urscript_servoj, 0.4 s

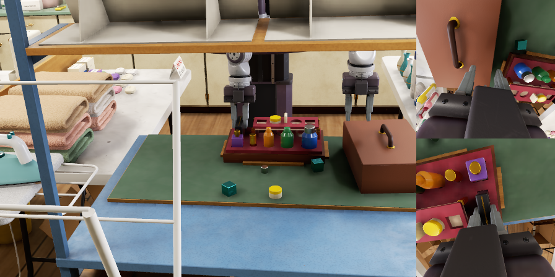R joints -31 17 71 77 -40 8 70, 363 -28 86, 17 0 -98, 0 -100 0, 23. L joints 18 44 15 92 0 29 -19, 466 322 158, 0 0 -100, -1 -100 0, 45. Torso joints 840. Base. Camera 1955 171 750, -90 -17 -40, -16 98 -6
servoj([-0.5479, 0.2905, 1.2442, 1.3465, -0.6949, 0.1452, 1.2264]) # right
rq_move(191) # right
servoj([0.3182, 0.7733, 0.2564, 1.6024, 0.0057, 0.5132, -0.3286]) # left
rq_move(133) # left
set_torso([0.840])
set_base([0.000, 0.000, 0.0000])

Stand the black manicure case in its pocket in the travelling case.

servoj([-0.5475, 0.3254, 1.2918, 1.2704, -0.7160, 0.1415, 1.2481]) # right
rq_move(218) # right
servoj([0.3180, 0.7742, 0.2562, 1.6015, 0.0056, 0.5137, -0.3283]) # left
